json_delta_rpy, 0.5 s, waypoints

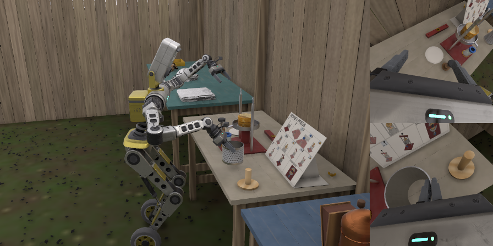R 510 -385 141, 71 -8 -70, -10 -100 1, 5. L 479 403 350, 62 -43 -66, -57 -82 0, 110. Base. Camera 413 -2215 946, -8 94 -33, 100 8 -3

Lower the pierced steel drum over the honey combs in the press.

{"right": {"position": {"x": 18.4, "y": 156.1, "z": 131.5}, "rotation": {"roll": 0.2, "pitch": -0.4, "yaw": 11.7}, "grip": 0.00}, "left": {"position": {"x": 0.0, "y": 0.2, "z": -0.1}}}
